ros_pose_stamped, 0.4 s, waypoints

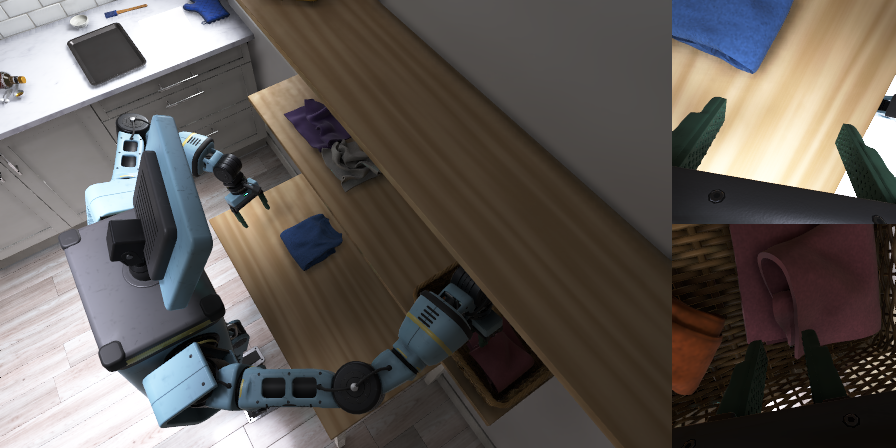R 579 -483 1217, 7 -34 -94, 0 -94 34, 30. L 325 263 954, 10 -39 -92, -97 -26 0, 90. Base. Camera 158 -553 2236, 26 43 -87, 85 -53 -1
right_pose: {position: {x: 0.5789, y: -0.4835, z: 1.2174}, orientation: {x: 0.985, y: 0.004, z: 0.035, w: 0.171}}
right_gripper: {position: 0.0298}
left_pose: {position: {x: 0.3250, y: 0.2627, z: 0.9537}, orientation: {x: 0.777, y: -0.596, z: 0.161, w: 0.125}}
left_gripper: {position: 0.0903}
base: {forward: 0.0000, left: 0.0000, turn_left: 0.000}

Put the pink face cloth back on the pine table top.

right_pose: {position: {x: 0.5712, y: -0.4948, z: 1.2097}, orientation: {x: 0.992, y: 0.004, z: 0.027, w: 0.120}}
right_gripper: {position: 0.0348}
left_pose: {position: {x: 0.3251, y: 0.2626, z: 0.9537}, orientation: {x: 0.777, y: -0.596, z: 0.161, w: 0.125}}
base: {forward: -0.0001, left: -0.0001, turn_left: 0.000}
